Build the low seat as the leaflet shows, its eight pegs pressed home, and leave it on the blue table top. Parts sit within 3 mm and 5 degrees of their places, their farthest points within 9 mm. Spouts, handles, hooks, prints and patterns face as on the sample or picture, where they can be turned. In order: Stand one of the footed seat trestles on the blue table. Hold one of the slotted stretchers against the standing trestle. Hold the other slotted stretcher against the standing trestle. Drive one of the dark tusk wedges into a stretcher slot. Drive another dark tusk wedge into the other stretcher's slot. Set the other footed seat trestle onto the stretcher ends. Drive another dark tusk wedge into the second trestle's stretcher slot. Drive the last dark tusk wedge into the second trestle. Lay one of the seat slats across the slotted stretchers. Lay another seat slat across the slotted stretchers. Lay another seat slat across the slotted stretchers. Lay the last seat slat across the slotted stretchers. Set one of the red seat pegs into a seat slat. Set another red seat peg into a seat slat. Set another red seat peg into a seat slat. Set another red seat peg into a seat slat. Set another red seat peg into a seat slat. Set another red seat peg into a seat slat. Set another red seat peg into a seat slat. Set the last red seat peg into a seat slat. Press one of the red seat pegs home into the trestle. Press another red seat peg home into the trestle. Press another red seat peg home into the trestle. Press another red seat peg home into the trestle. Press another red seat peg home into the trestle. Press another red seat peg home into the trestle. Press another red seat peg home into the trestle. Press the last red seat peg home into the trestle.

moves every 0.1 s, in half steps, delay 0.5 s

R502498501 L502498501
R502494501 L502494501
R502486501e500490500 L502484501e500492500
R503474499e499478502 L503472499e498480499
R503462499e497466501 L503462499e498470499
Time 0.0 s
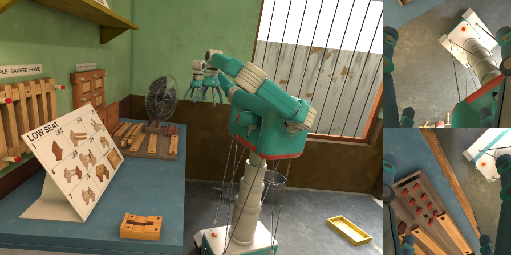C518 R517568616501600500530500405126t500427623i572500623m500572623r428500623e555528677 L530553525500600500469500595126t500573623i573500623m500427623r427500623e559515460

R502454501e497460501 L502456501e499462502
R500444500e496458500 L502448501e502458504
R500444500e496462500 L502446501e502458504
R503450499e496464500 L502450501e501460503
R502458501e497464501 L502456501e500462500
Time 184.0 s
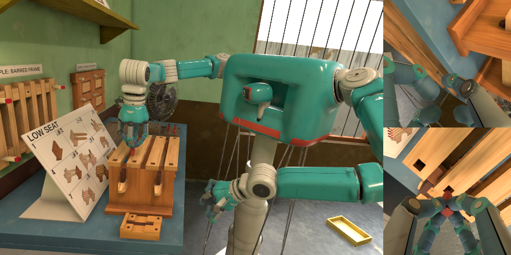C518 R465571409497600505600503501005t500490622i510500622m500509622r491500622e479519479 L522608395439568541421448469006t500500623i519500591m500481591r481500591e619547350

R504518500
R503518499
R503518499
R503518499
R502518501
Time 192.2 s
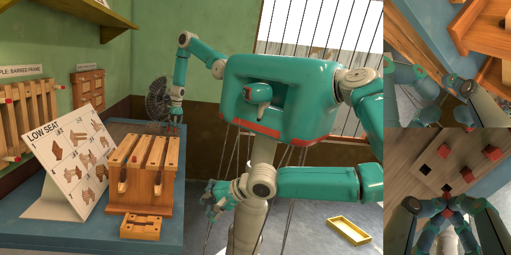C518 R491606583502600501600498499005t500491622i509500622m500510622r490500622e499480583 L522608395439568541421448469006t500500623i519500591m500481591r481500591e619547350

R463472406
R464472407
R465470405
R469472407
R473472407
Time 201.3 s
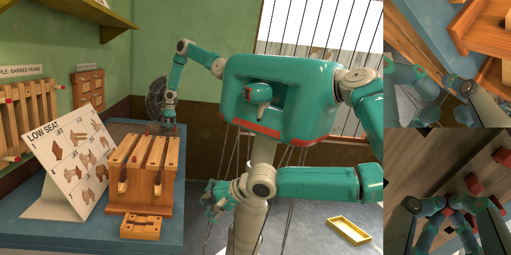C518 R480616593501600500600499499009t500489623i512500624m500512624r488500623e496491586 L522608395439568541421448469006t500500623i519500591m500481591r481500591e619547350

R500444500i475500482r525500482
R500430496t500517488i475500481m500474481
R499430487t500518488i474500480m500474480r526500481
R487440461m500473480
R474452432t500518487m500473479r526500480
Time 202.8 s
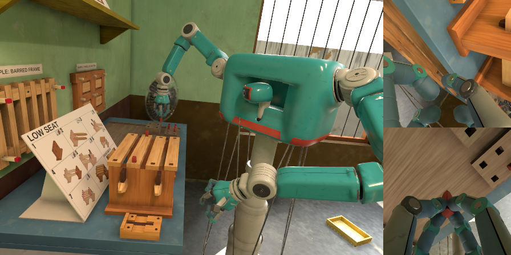C518 R469589564501600501600499499005t500491621i509500622m500510622r490500621e502472580 L522608395439568541421448469006t500500623i519500591m500481591r481500591e619547350

R477468405
R481470406
R487472404
R491474405e445576456
R494476404e445572444
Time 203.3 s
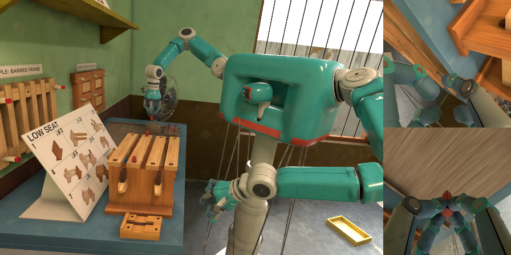C518 R458579537500600500600500500005t500491622i509500622m500510622r490500621e496481581 L522608395439568541421448469006t500500623i519500591m500481591r481500591e619547350

R499478405e447564434
R504482403e450554421
R509484399
R514486400
R519486399499500502500
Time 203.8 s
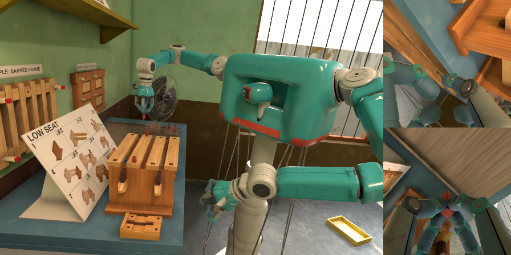C518 R453572511500600500600500500005t500491622i509500622m500510622r490500621e483502576 L522608395439568541421448469006t500500623i519500591m500481591r481500591e619547350

R524492402
R528494399
R532496400
R538498399
R540500402
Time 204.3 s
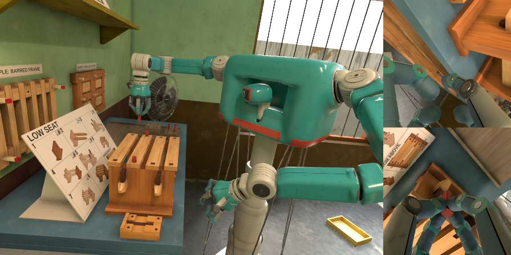C518 R454567483499600501600501500005t500491622i509500622m500510622r490500621e469517554 L522608395439568541421448469006t500500623i519500591m500481591r481500591e619547350

R543500402
R544500400499498502500
R544500400
R544502400
R544502400m500472478
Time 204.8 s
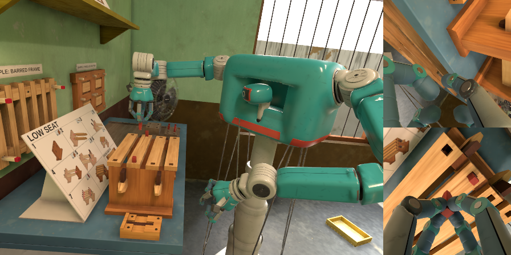C518 R462566455498600501600502500005t500491622i509500622m500510622r490500621e465523527 L521608395439568541421448469006t500500623i519500591m500481591r481500591e619547350

R542502403
R537504415
R526514441499500502500
R514524471
R506518490
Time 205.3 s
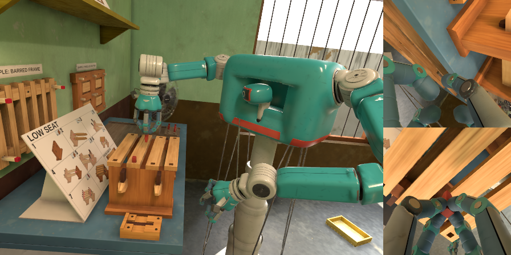C518 R473567428497600501600503501005t500491622i509500622m500510622r490500621e469524499 L522608395439568541421448469006t500500623i519500591m500481591r481500591e619547350

hold
hold
hold
R502506504501496498500
R501516506500490496500
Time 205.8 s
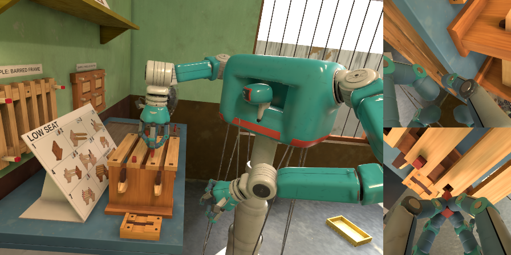C518 R481571408496600501600504502005t500491622i509500622m500510622r490500621e478523481 L522608395439568541421448469006t500500623i519500591m500481591r481500591e619547350

R502520504500492496500
R501518503501496498500
R501514503
R498510503
R495506504
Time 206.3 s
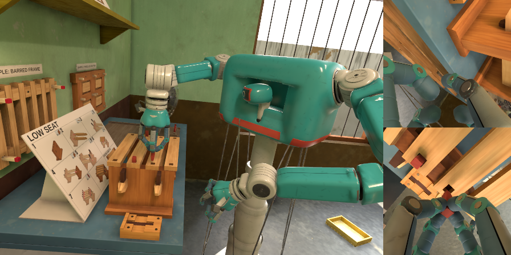C518 R481573408497600501600503504005t500491622i509500622m500510622r490500621e479524480 L522608395439568541421448469006t500500623i519500591m500481591r481500591e619547350

R494504506
R498506503
R502510501
R504516500
R502516501
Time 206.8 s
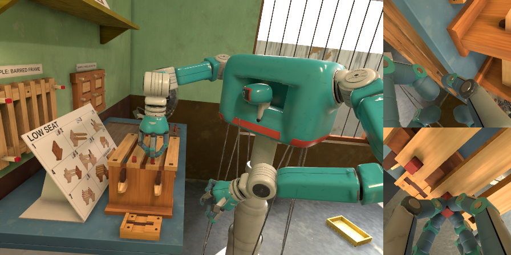C518 R481578409499600501600501507005t500491622i509500622m500510622r490500621e479526481 L522608395439568541421448469006t500500623i519500591m500481591r481500591e619547350

R502508501
hold
hold
hold
R501502503t500510494i485500491m500484490r515500491
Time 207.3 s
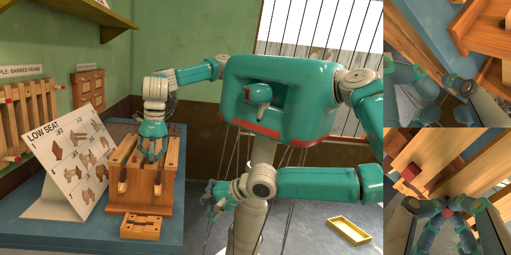C518 R480581409499600501600501507005t500491621i509500622m500510622r491500621e479528481 L522608395439568541421448469006t500500623i519500591m500481591r481500591e619547350

R501500503t500500499i499500500m500499500r501500500
R501498503t500498500i501500500m500501500r499500500
R501492503t500498500i502500500m500502500r498500500
R501476503t500498500i502500500m500502500r498500500
R501456506
